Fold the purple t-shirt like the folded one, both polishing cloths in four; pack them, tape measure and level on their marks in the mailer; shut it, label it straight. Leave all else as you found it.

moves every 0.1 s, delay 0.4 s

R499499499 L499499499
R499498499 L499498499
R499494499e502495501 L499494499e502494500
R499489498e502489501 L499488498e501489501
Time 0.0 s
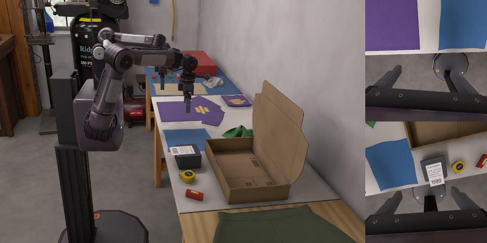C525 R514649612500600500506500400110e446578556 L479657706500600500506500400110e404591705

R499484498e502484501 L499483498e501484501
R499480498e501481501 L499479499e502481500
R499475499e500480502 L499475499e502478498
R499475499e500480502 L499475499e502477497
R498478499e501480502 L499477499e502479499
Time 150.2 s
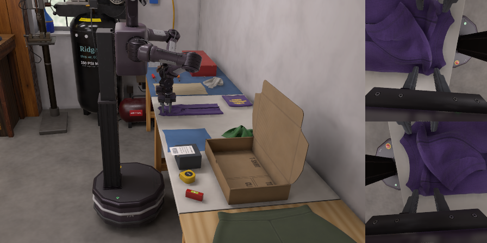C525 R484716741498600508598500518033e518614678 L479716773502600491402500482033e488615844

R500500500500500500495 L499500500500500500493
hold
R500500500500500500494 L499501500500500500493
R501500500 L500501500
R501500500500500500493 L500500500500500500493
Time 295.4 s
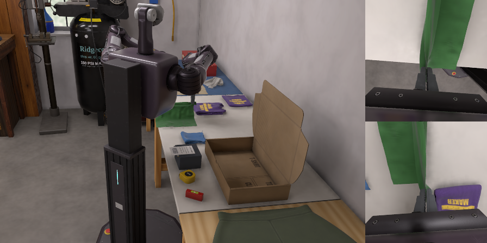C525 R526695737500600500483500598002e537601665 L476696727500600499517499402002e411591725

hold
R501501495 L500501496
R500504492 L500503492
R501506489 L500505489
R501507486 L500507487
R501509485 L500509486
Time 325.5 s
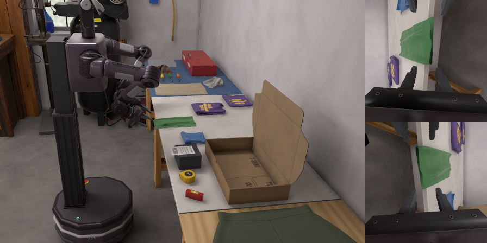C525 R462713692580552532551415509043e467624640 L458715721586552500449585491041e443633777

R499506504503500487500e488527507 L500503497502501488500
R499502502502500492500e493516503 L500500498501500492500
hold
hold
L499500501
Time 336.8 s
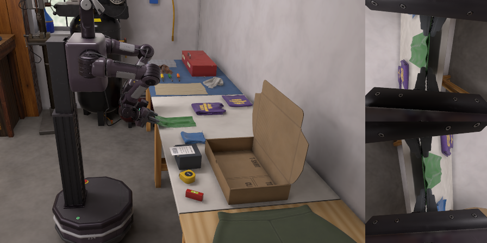C525 R476711699582547533547412508003e468617649 L472711720588547498453588492003e448622770

R515485502496500514500e489452482 L515485504498500514500e487454513
R518486504496500515500e496467465 L518486504498500515500e482473530
R520487505496500515500e501484455 L520487505497500515500e480489538
R522489506497500515500e504497454 L522489506496500515500e481502538
R524491506497500515500e505507460 L524490506496500515500e485511531
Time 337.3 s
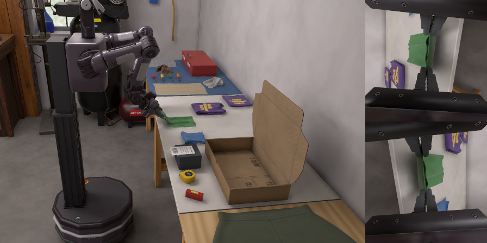C525 R483702700568567529567427512003e462585653 L480702722574568495432573488003e446593772

R525493506497500515500e506514469 L525493506497500515500e491516522
R524495505497500515500e507519479 L524495506497500515500e497513510
R525497505497500516500e507523488 L524498507496500515500e503506498
R525500505497500516500e507523499 L524500507496500515500
R524503505496500515500e507521512 L524502506497500515500
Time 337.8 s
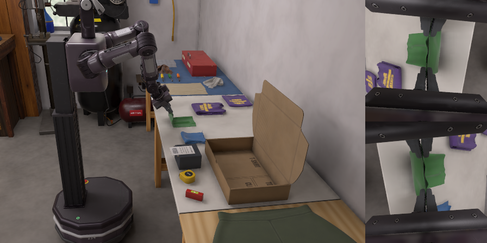C525 R496697703545585525585450515003e463583632 L493697724551586492414549485003e438594789

R523505505496500515500e506517524 L523504506497500515500
R521507505496500514500e504515531 L521507506497500515500
R520508505497500512500 L519508506497500513500
R518509504498500507500 L518509505498499507500
R516510504e502523519 L517511504500499502500
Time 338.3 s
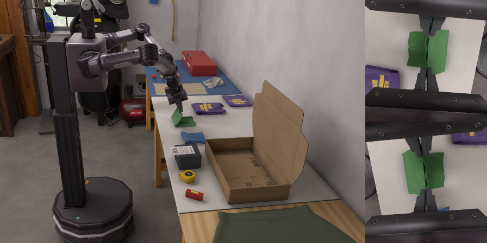C525 R511697706517596521596479517003e466594633 L507697727524596486404522483003e442596784

R514512503500500500500e501523517 L513512504
R511513502 L511511503
R506507502 L506507502
L501502501
hold
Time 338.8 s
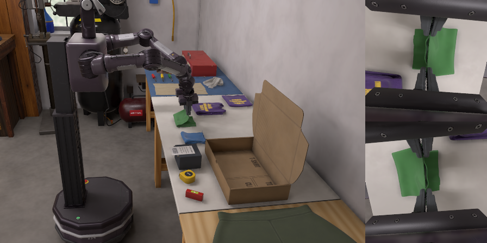C525 R521703708505598519598491518003e468603645 L517703730511598484402508482003e448603773

hold
hold
hold
R503506500 L503506501
R506513501 L506512502
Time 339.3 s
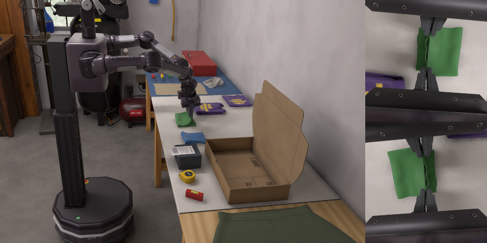C525 R523705708506598519598491518003e468605648 L519705730512598484402509482003e448605771

R506515501e498522514 L506515502
R505514501 L504514501
R502513500 L502512501
R500511500 L501511501
R500510500 L500510501
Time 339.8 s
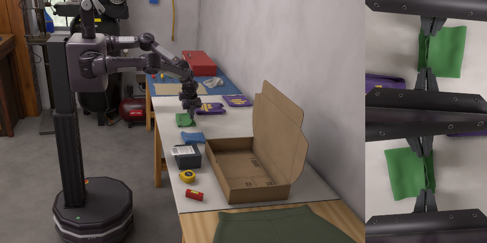C525 R526710709505598519598491518003e468610651 L522710731512598484402509482003e450609768

R499509500 L499509500
R499505500 L498505500
R498501499
L498499500
hold
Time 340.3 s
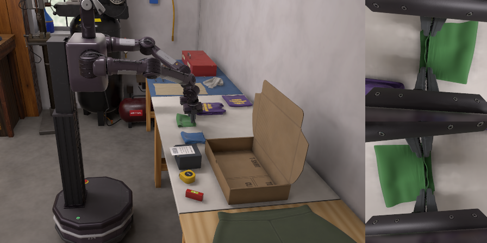C525 R527717709506598519598491518003e467616655 L523717731512598484402509482003e450614765

hold
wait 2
L497499501
R498499498
L498499500
R498499498
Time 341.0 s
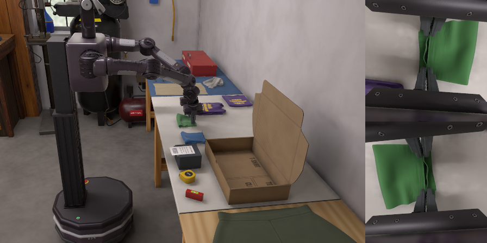C525 R527717710506598519598491518003e467616655 L523717731512598484402509482003e450614765

hold
R498499498500501500510 L498499501500500500510
R498498499500500500506 L498498501500500500506
R499498499500500500512 L499497501500500500512
R501499499 L501498501
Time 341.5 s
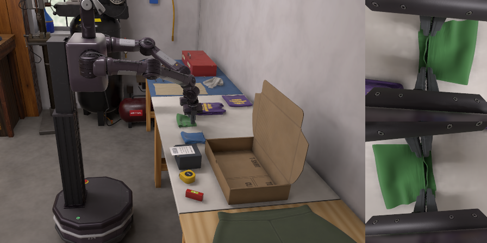C525 R527717709506598519598491518003e467616654 L523717731512598484402509482003e450614765

R502499500500500500508 L503499500500500500518
R502499501 L503499500
R503499500500500500507 L503499500500500500507
R502499500 L502499501
R502499500500500500506 L502499501501500500506
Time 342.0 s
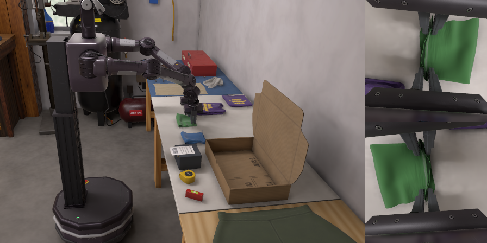C525 R528717709505598519598491517021e467617656 L524717732512598484402509482021e450614764

R502499499 L502498501
R502499500 L503499500e500511488
R503499500 L504499501e500514487
R504500499 L504500502e501513484
R506499500 L506498502
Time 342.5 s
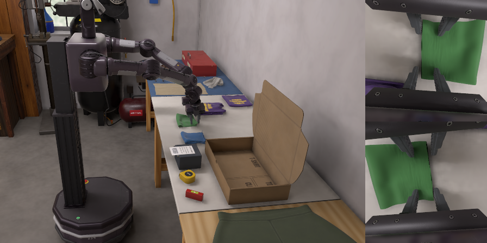C525 R531717710505598519598491518034e465619659 L527717732511598485402509482034e451615761

R506497501 L506498502
R504496501 L505497501
R501494499 L502494501
R497490498 L498491500
R495484498 L495485500500500500497
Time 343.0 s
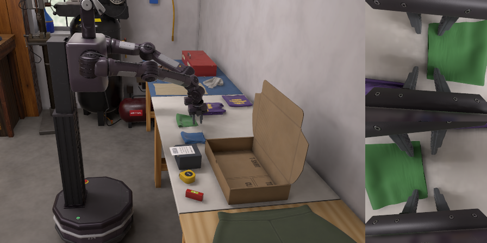C525 R535717711505598519598492518034e462624667 L531717733511598485402508482034e451620754

R495478497 L494478500500500500497
R494474497500500500497 L494474500
R493474497 L494475500
R494478497 L494479500
R495483497500500500496 L495484499
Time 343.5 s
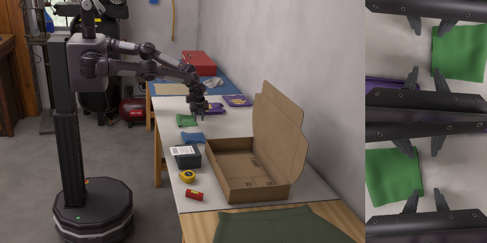C525 R536711711505598519598491518034e463620666 L532710733512598485402509482034e451616756

R496489498 L496490500
hold
hold
hold
hold
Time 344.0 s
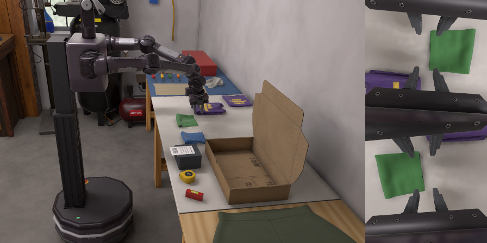C525 R535700711506598519598491518030e465611661 L531700733512598485402509482031e451609761

R496499498
hold
hold
hold
L498499500
hold
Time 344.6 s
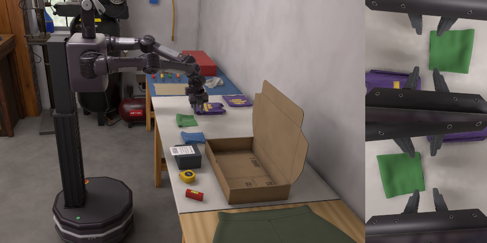C525 R535700711505598519598491518030e466611660 L531700733511598485402509482031e451609761

hold
R496500498
hold
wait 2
R497499494499500500497 L496500498501500501496
R495500489497500501500 L493501497502500501493
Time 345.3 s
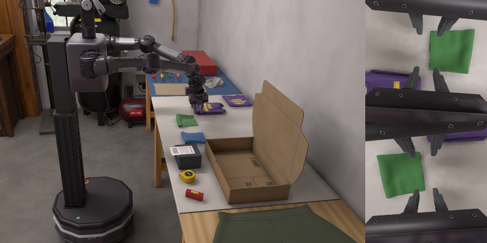C525 R534700711505598519598491518030e466611660 L531700733511598485402509482031e451609760

R493502482497501501500 L491502494502500502500
R491503476497501500493 L489502493503500502489
R491504469497500500500 L486504489503500502500
R490504466497500501497 L484504487502500502497
R489505463497500501500 L483505487502500502500
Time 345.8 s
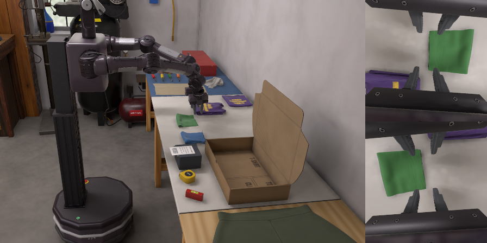C525 R534701708505599516598493518027e466610657 L530701732510599486402508483031e451609759

R488505462497500501497 L483506487503500502497
R488506461496500501500 L482506486503499502500
R489505461496500501497 L482505485502500502497
R490505463497500501500 L484505487502500502500
R491505466497500501500 L485505488502500502500
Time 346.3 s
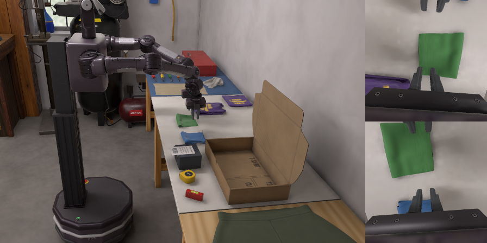C525 R528704690504599511598494518014e468606639 L522703726506599491402505483014e451609758

R491504471497500501500 L486505489502500502500
R492503476497500501496 L488504492503500502496
R495502482497500501500 L491502495503500502500
R496501489497500501500 L494500497502500502500
R497499495
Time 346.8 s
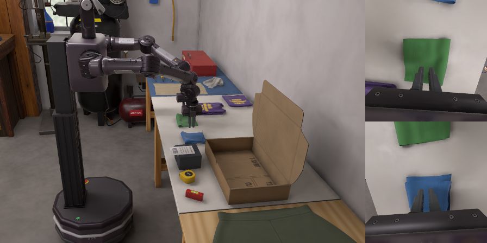C525 R523707671502600505598498518011e467604625 L514707718503600496402502483011e451609756

R498499499499500500500
hold
R499499501
hold
hold
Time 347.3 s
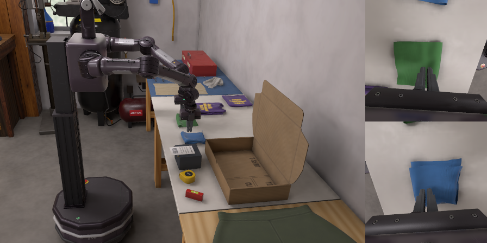C525 R520708663500600501598500518004e466604623 L511708716500600500402500483004e452610753

R499499502
R499498503
hold
hold
hold
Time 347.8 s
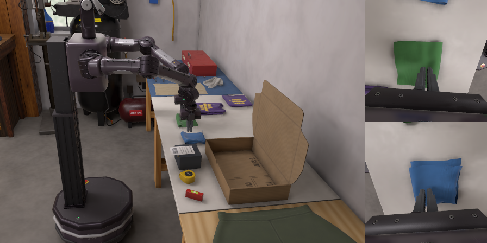C525 R521708664500600500598500518004e466604623 L511708716500600500402500483004e452610753

R499503500 L497504500
R499508500 L498508500
R499513500 L498513500
R499516500 L498516500
R499516499 L498516500
R498514499 L499514500
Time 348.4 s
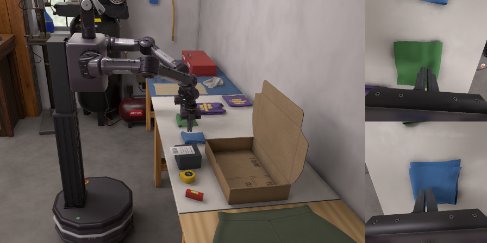C525 R521709664500600500598500518004e467605624 L511709716500600500401500483004e452611752

R498510500 L498511500
R498507500 L497507501
R499505500 L498504502
R498503501 L498503501
R495501500 L495501500
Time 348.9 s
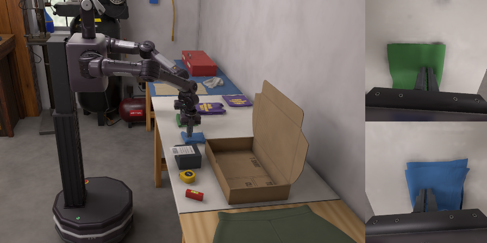C525 R521717664500600500598500518004e467611625 L511718716500600500401500483004e451617749

R492500499 L491500499
R487500497 L486501498
R481500496 L481500497e501495510
R476500496 L476500496
R473500495 L473501495
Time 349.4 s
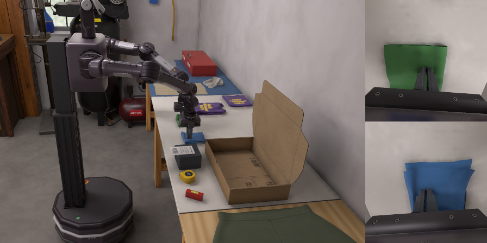C525 R520720663500600500598500518004e467611625 L510720715500600500401500483004e451617750

R471500493e496495484 L470500495
R469500493 L468500495
R468500493 L469501494
R469500494 L469501494
R471500494 L470500494
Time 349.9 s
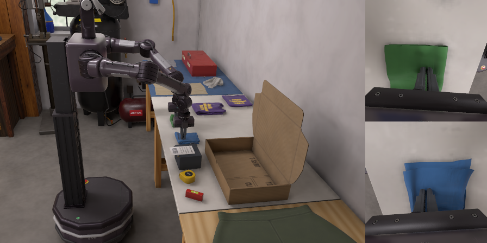C525 R509720662500600500598500518004e465609615 L499720714500600500402500483004e451614760

R472500494 L472500495
R475500495 L476501496
R480500496e495508489 L480501496
R485501497 L485500497e501499499
R490500498500500500505 L490499499500500500505
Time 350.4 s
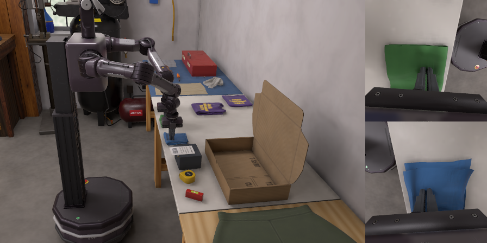C525 R493720659500600500598500518004e460608605 L483720711500600500401500483004e450614767

R494495499 L494495500
R496488500499500500507 L496489501500500500508
R498481501 L497482500
R497477500500500500508 L497477500500500500508
R497480500 L498479500
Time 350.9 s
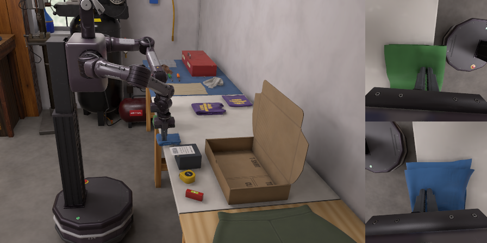C525 R485719657500600501598499518004e458609600 L475719709500600500401500483004e449613768

R498485500 L498485501
R499492500 L498493501
R499497501 L499498501
hold
hold
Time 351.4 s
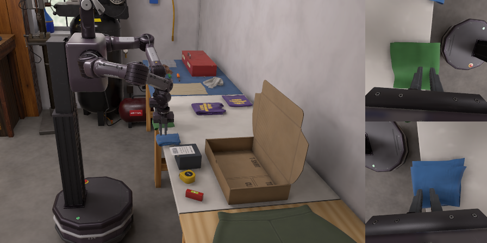C525 R484710657500600500598499518015e456605598 L474710709501600500401501483015e449608771

hold
hold
hold
hold
hold
R499499502 L499499502
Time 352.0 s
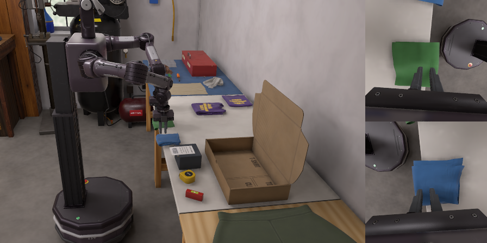C525 R484709657500600500598500518015e456605598 L474709709500600500402500483015e449607771

R499499503 L499499503 B500498500
R498499504 L498499504 B500496500
R497499505 L498500505 B500494501
R497499506 L498500507 B500492501
R497499509500501500500 L498499509 B500491501
R497500510 L497499510 B500489501
R497500511 L497500512 B499488502
R497499512 L497500513 B499487502
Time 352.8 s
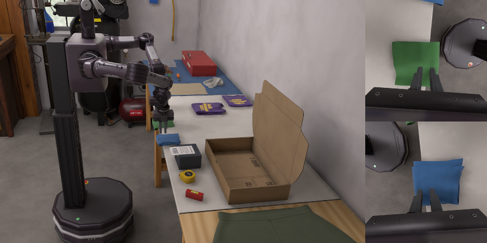C525 R484708657500600500598500518015e457605597 L474709709500600500402500483015e448607771

R496499512 L496499513500501500500 B500486502
R496499514 L497499514e496496507 B500485502
R496499514500501500500e506498514 L498499514 B500485502
R496499514e506499515 L497499514 B499484502
R496499514e505501512 L496499514 B499484502
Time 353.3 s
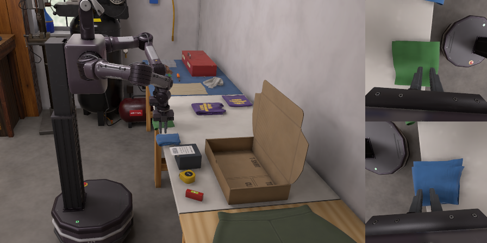C525 R484709657500600500598500518015e461606595 L474709710500600500402500483015e447607770

R495500514 L496500514 B500485502
R495499514 L496499513500501500500 B500485502
R496500513500501500500 L497500514 B500485502
R497499512 L497500513 B499486502
R497499511 L497499511 B499488501
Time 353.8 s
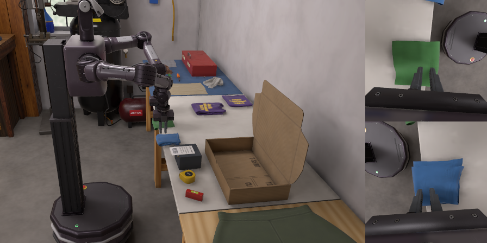C525 R484709657500600500598500518015e466606594 L474709710500600500402500482015e444605768

R496499510 L497499510 B500489501
R497499508 L497499509 B500491501
R498500507 L499500508 B500492501
R498500506 L499500506500501500500 B500494501
R498499504 L498499503 B500496501
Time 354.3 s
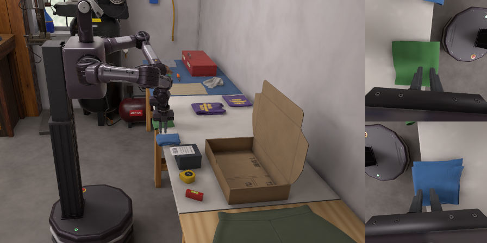C525 R484709657500600500598500517015e470607593 L474709710500600500402500482015e441604766

R498499502 L498499502 B500498500
hold
hold
R498500500502500493507 L498500500501500493507
R496499499504499487514 L496499499502500486514
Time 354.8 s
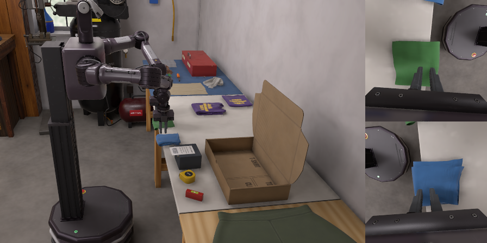C525 R484709657500600500598500518015e471607592 L474709710500600500401500483015e440604765

R490498497506499485500 L490498497502501484500
R486498496506500484521 L486498496502501483521
R483499495505500484500 L483499495502500483500
R482499495505499485507 L482499495501500484507
R482499496506499485500 L483499496502500484500e503505498
